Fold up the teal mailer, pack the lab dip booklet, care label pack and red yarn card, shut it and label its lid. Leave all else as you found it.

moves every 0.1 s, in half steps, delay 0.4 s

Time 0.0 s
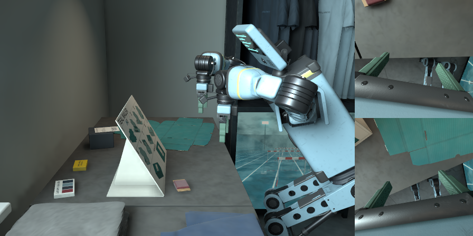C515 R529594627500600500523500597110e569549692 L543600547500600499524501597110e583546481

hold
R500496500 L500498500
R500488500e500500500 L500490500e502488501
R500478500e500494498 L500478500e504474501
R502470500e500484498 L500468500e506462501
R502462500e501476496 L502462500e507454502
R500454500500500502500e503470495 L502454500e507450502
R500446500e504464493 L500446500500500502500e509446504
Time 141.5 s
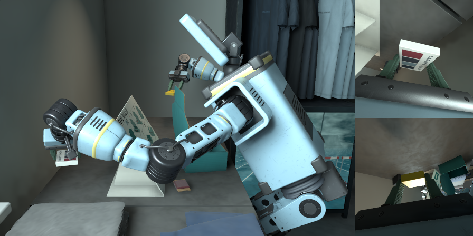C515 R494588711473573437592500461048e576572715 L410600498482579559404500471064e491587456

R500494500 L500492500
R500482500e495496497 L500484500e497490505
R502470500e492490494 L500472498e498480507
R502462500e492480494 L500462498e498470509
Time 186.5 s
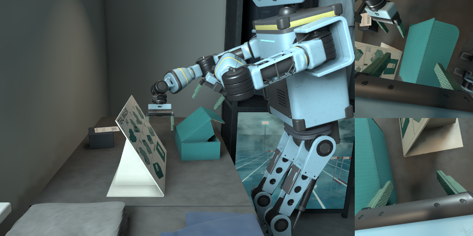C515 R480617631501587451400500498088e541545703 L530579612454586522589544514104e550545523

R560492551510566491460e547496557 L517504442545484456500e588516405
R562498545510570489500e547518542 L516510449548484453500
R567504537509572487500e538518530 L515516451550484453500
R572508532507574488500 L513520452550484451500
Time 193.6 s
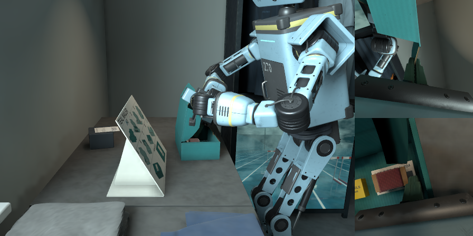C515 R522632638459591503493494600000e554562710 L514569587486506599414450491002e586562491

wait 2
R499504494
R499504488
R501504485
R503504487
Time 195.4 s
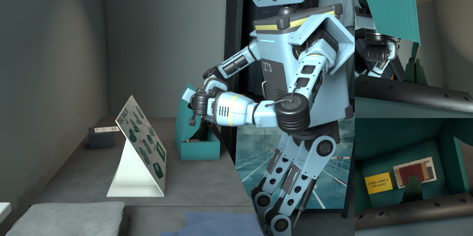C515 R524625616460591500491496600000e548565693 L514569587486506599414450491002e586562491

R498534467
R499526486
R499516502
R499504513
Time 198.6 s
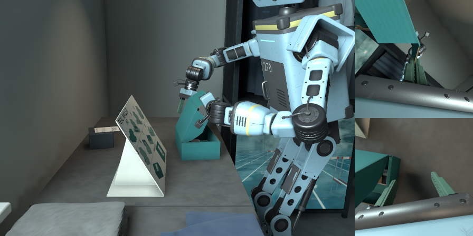C515 R503609660475594478440503580092e560540734 L530578589483503598458410495002e602572491

R443522427489434507500 L530542503498500550500e538526522
R448530412491438506500 L528544504498500550500
R461542407491446504500 L521538501497500540528
R472546410493456504500 L508520500499500521500
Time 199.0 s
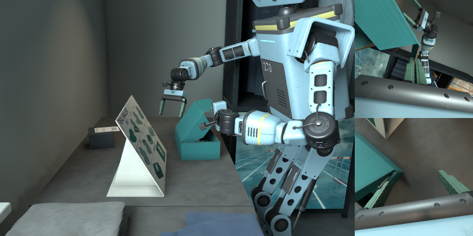C515 R488610651484590460408501540110e551540724 L538586590483501598494400500002e612578494

R487554421495468503500
R500558430498482500500
R510554448500490500500 L503498487500500500500
R521538466 L508500455
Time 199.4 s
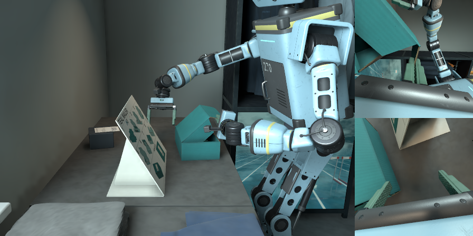C515 R479618631501586450400501500110e541549699 L543594591483499599522403503016e618583498

R521522483500498502500 L508492438494504508520
L501476446478512522500
R504504499 L493458463463520536500
L485448481454526546500
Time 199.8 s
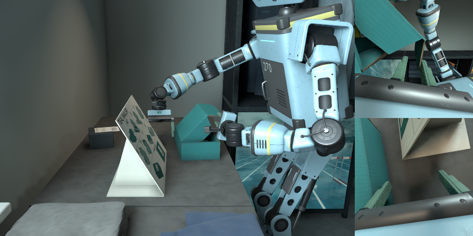C515 R482629619506586449401501490110e540555685 L544594584483499599523403503037e620582497

L482448500446532550500
L482456519442534551500
L483468533442532549500
L483478547441532547500
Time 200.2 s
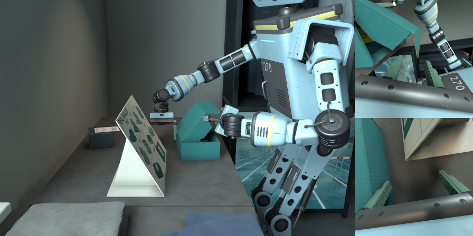C515 R483629618506586449401500489110e541555685 L542584578496525597552418523050e612571487

L483484558439532548500
L486490561439532546500
L490496568439530546500
L497508579442528543500
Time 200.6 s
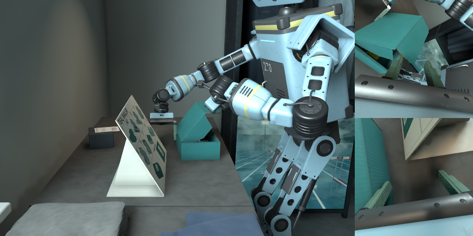C515 R483629618506586449401500489110e541555685 L538578584502560580580451535050e590562488

L505518587448528539500
L510524590452526538500
L510520574462520530500
R500498500 L507508537481508515500
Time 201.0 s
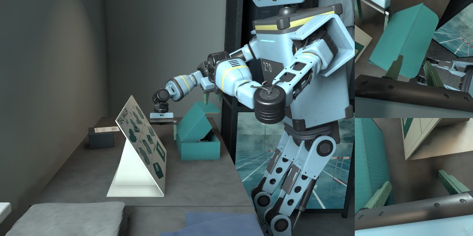C515 R483629618506586449401500489110e541555685 L536577599492588546596495526050e565556506

L502502508
hold
hold
L487490507501502498508
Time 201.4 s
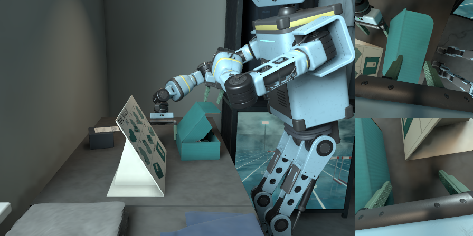C515 R483629619506586449401500489110e541555685 L537581614478595523597520510050e552551528

L472482513501502494500
L466486514502500489500
L468496512503500485500
L482512509
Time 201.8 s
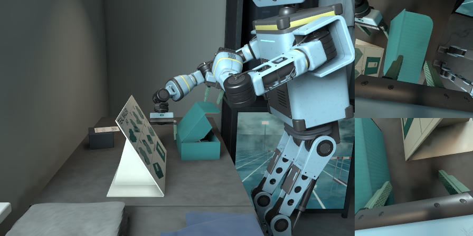C515 R483629618506586449401500489110e541555685 L536581614479595524598519510054e552551528

L496524507500500500505
L508532506499500506500
L514534505500500508500
L515534503500498510500
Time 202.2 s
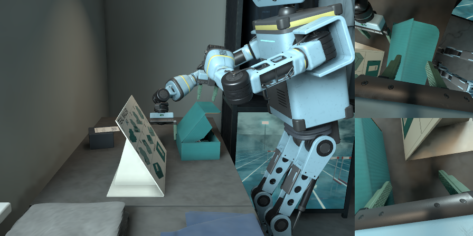C515 R482629618506586449401500489110e541555685 L530581617487596525599511510063e550549531

L515536501498500511500
L508536500498500511500
L500538500500500508500
L489536498499500504500
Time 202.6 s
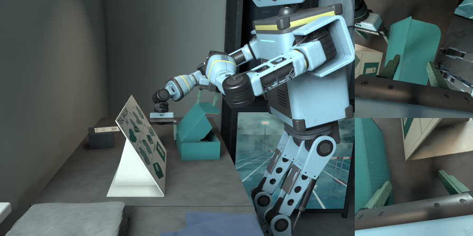C515 R483629618506586449401500489110e541555685 L532587618481595524598517510063e552553531

L479534497499500502494
L475532498
L472530496500500502500
L481532498500500508500
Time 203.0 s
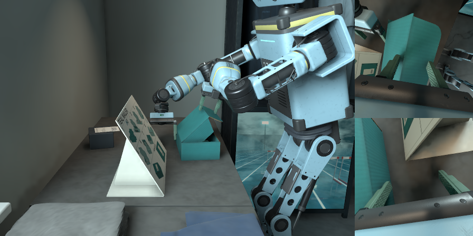C515 R483629619506586449401500489110e541555685 L533595618476594524597522510063e554557530

L492536500498500517504
L500538500497498523500
L504536501498498525500
L504532501498500525500
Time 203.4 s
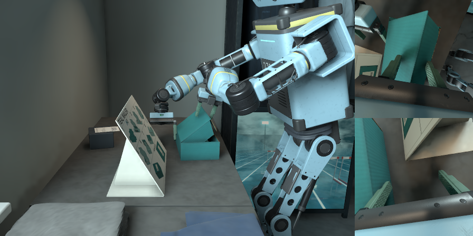C515 R482629619506586449401500489110e541555685 L528601618474594523596525510057e556559530

L504526501498500525500
L500514500500500516500
hold
hold
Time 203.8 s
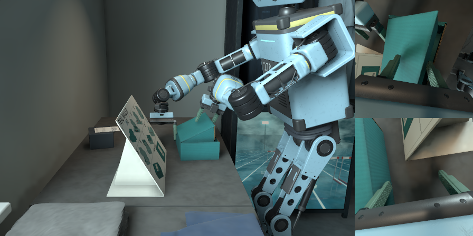C515 R482629619506586449401500489109e541555685 L530609618459588521591540509062e559564529

L502500501500500490518
L509500502501500479500e492490500
L511500502504500474500e494488499
L515502503504500474524
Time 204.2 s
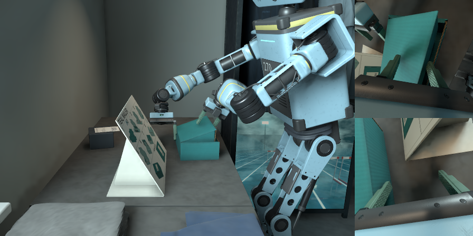C515 R482629619506586449401500489110e541555685 L530611618453586521588546509062e560565529

L521512503502500481500
L525524502501500487500
L521530503501500494500
L515534501
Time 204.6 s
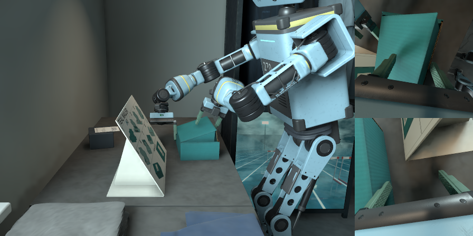C515 R482629618506586449401500489110e541555685 L532611618468592523595530510094e559564529

L508532500500500498500
L504524499
L502512500
hold
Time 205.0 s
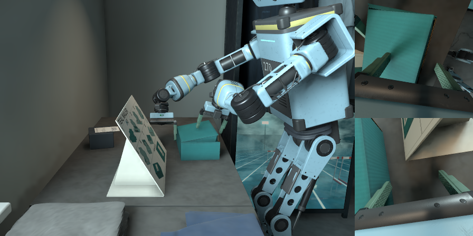C515 R483629618506586449401500489110e541555685 L536617619473593523596525510104e561567529

L500502500
hold
hold
R488470519 L503470497
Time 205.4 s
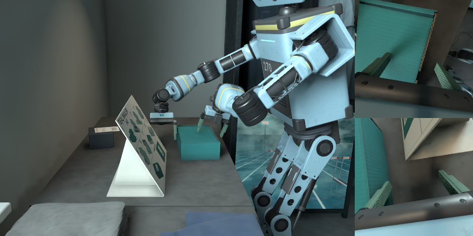C515 R483629618506586449401500489110e541555685 L537620618474594523596525510104e562568530

R479440542e490466542 L504440491500500498460
R478414561500502502500e491452566 L494432468501500496460
R484414572507506502500e500450576 L486446442500500492460
R479434581524518513500e504446575 L479456423502502489460
R473466585540530521460e505446563 L478464417502502489460
R467488586546536530460e505452546 L477466415502500489473
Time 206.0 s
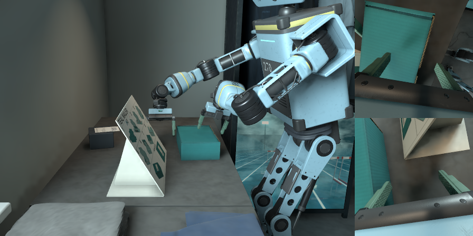C515 R480621624505586449401500490110e539549693 L537612617474594523597524510093e560564526

R465500585546536536460 L478464417502500489500
R464504581542536545460 L477464415502500489500
R464508579537532551463 L479470421499500488500
R464502571528524557500e511502522 L486480452
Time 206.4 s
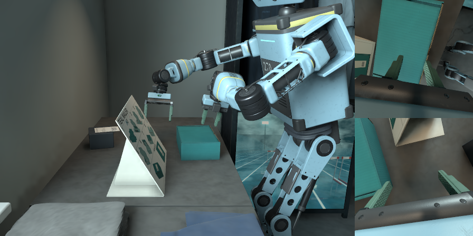C515 R474609642487594469401488505094e540538707 L533603600482595524598517510035e562557510

R466498564523518562500e513514521 L494492485
R470496553517508564500e520530522
R475496541513498561500e526540523 L500500500500500500500
R482492529506490560500e532542523
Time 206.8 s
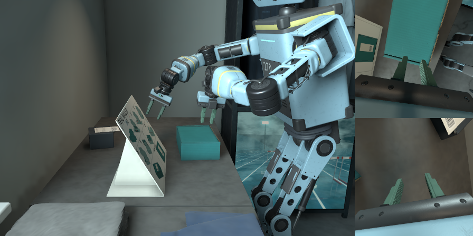C515 R466610660451587504415451519037e542536713 L529596583489596525599509510030e567550499

R491494514503480557500e535542525
R499494506502470551500e535538526
R509498496500462543500
R516496490499458537500
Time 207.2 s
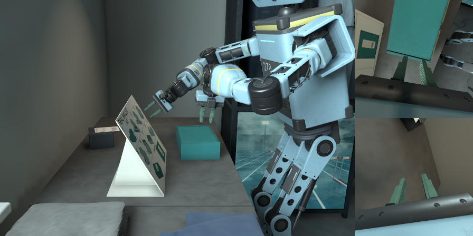C515 R460609670418555514447417515036e547543718 L528595582489596525599509510030e567550499

R523498486501454529500
R533500482503448520500e525498527
R535504483503450514500e516490523
R522502490502468508500
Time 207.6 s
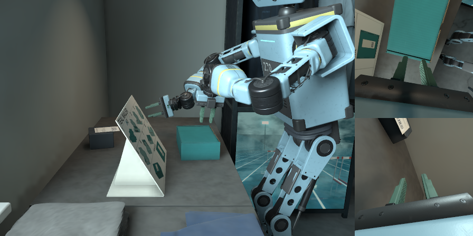C515 R461607670403523491477403506036e555550723 L529595582489596525599509510030e567550499

R509504496
hold
hold
B501500501
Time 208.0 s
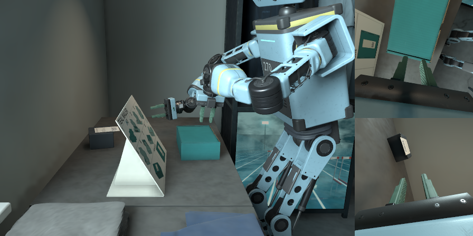C515 R467608667410510459489401500036e559549728 L529595582489596525599509510030e567550499

B508499511
B521496528
B533494544
B539493552
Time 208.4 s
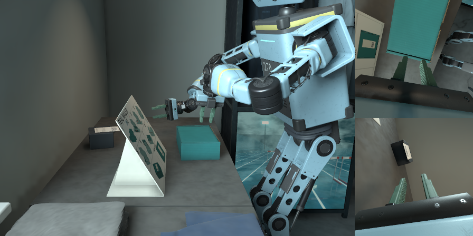C515 R468608666411510456490401499036e558549728 L529595582489596525599509510030e567550499

R494504499 B537494550
B528496538
B513498519
hold
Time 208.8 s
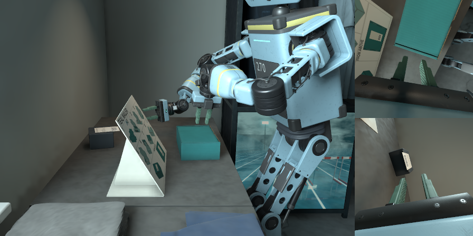C515 R450608649416510446490401498036e533549720 L520595572486596523597509521030e568550494

hold
hold
hold
hold
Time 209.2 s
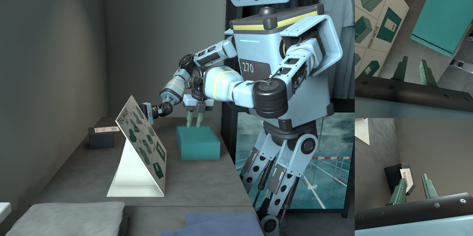C515 R440608636420510441490401497036e518549714 L515596564485596522596508528030e569550490

R500500500500498500500
hold
hold
hold
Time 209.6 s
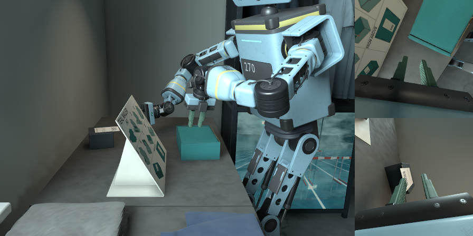C515 R440608637420510441490401497036e519549714 L516595565485596522596509528030e569550491

R483522496
R466542494
R459548491
R459540491502502500500
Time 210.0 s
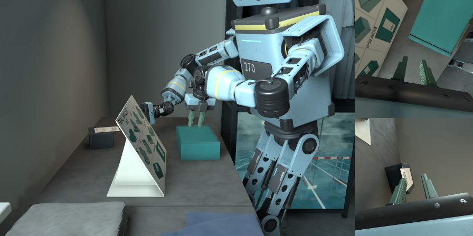C515 R441608637421510440490401497036e519549714 L516595565485596522596509528030e569550491

R465528492
R471512493
R474504494
R476502494
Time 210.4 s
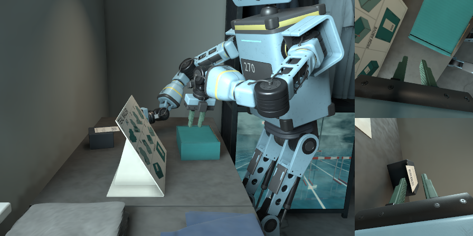C515 R432618635421510440490401497036e516556703 L516595565485596522596509528030e569550491

R485502497
hold
R500500500
R500500500500500500464
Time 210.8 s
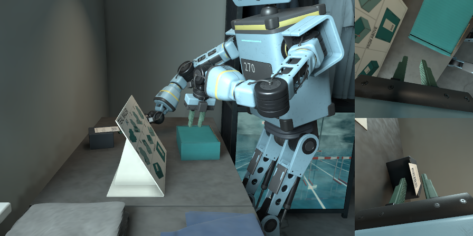C515 R427619633420510440490401497036e514557697 L516595565485596522596509528030e569550491

R500500500
hold
hold
hold
hold
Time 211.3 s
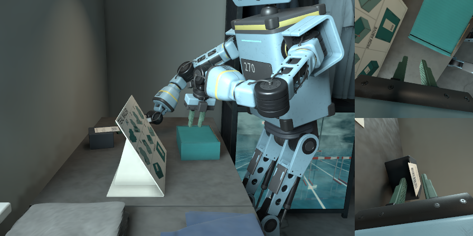C515 R426619633420510440490401497020e514558696 L516595565485596522596509528030e569550491

R502502501
R511496503
R522488507
R529476509
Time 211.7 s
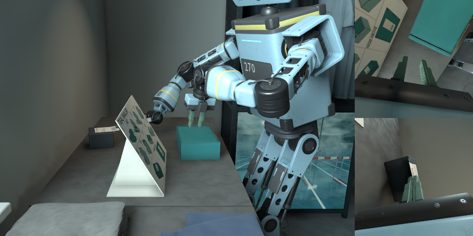C515 R426618633420510440491401496000e514558696 L516595565485596522596509528030e569550491

R531466509
R531458507e507468546
R529450507e507464546
R526440506e510462549
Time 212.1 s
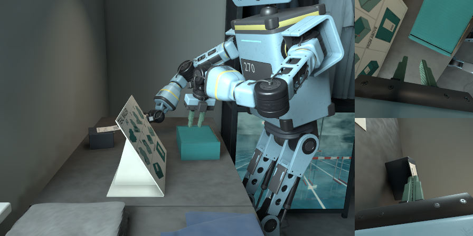C515 R431615635420510441490401496000e515555702 L516595565485596522596509528030e569550490

R524438506e511464547
R513456503
R504484501
hold
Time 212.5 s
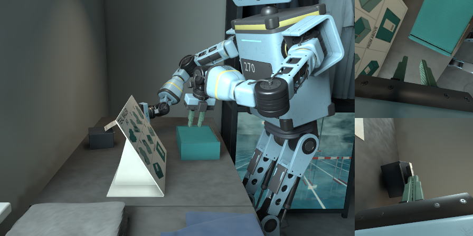C515 R436605636420510441490401496000e517548713 L516595565485596522596509528030e569550491

hold
B499501499
B493505490
B481513474
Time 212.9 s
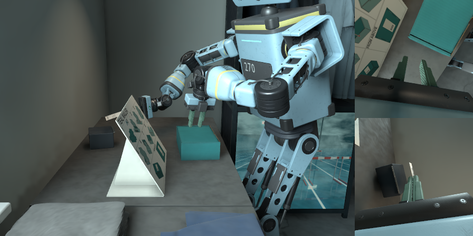C515 R438600637420510441490401497000e518545717 L516595565485596522596509528030e569550490

B469521458
R510492498 B461528447
B458531442
B460529444
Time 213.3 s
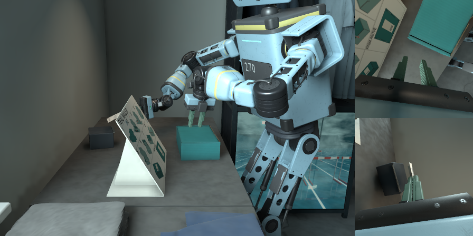C515 R442601641418511443489401497000e526545718 L517596567486596523597508525030e569550490

B468523454
B479515469
B491507487
hold
